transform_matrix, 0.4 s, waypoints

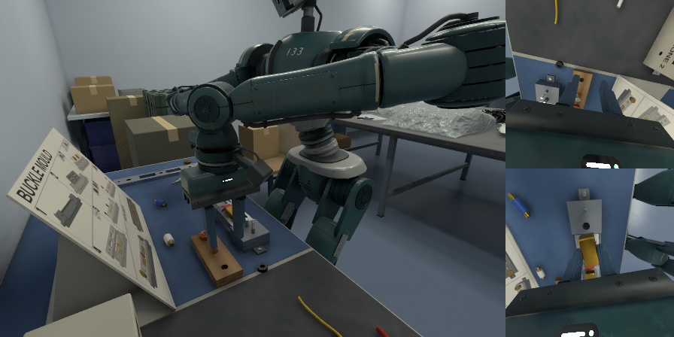R 333 -34 910, -1 0 -100, -99 -16 1, 27. L 450 303 931, 0 1 -100, 100 -1 0, 37. Base. Camera 590 645 1188, -46 -81 -36, -86 50 -3
right matrix: 0.161 -0.987 -0.010 0.333 -0.987 -0.161 -0.004 -0.034 0.002 0.010 -1.000 0.910; gripper: 0.027
left matrix: 0.008 1.000 0.002 0.450 1.000 -0.008 0.008 0.303 0.008 0.002 -1.000 0.931; gripper: 0.037
base: 0.000 0.000 0.000

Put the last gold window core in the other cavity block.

right matrix: -0.006 -1.000 -0.004 0.339 -1.000 0.006 0.007 0.005 -0.007 0.004 -1.000 0.874; gripper: 0.000
left matrix: 0.007 1.000 0.000 0.450 1.000 -0.007 0.007 0.303 0.007 0.000 -1.000 0.930
